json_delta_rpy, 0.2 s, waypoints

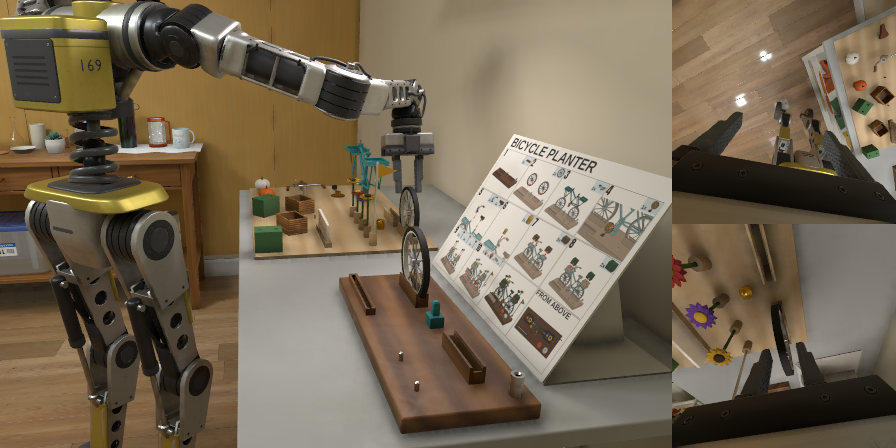R 366 -542 124, -20 -16 -97, 61 -79 0, 34. L 353 196 382, 0 0 -100, 0 -100 0, 110. Base. Camera -738 -936 404, 85 44 -30, 47 -88 1

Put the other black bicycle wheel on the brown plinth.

{"right": {"position": {"x": -1.2, "y": -0.5, "z": -5.6}, "rotation": {"roll": -0.1, "pitch": -0.1, "yaw": -0.6}}, "left": {"position": {"x": 0.0, "y": 0.1, "z": 0.0}}}
